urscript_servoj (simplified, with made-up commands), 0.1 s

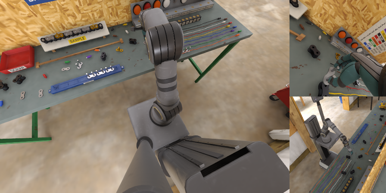R joints -11 19 -24 98 -4 26 19, 571 -100 104, 4 -1 -100, 91 -42 4, 33, tips 13 16 105, 20 61 106, 5 62 105. Torso joints 513. Base. Camera -8 138 579, 34 -14 -93, -37 -93 0
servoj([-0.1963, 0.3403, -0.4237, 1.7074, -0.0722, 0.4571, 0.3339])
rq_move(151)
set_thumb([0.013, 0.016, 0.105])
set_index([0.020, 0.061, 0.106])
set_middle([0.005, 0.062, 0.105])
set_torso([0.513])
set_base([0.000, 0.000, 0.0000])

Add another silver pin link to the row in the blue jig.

servoj([-0.1606, 0.2126, -0.2319, 1.8582, 0.0211, 0.3760, 0.0256])
rq_move(197)
set_thumb([0.014, 0.024, 0.104])
set_index([0.019, 0.057, 0.105])
set_middle([0.005, 0.059, 0.104])
set_base([0.000, 0.000, 0.0002])
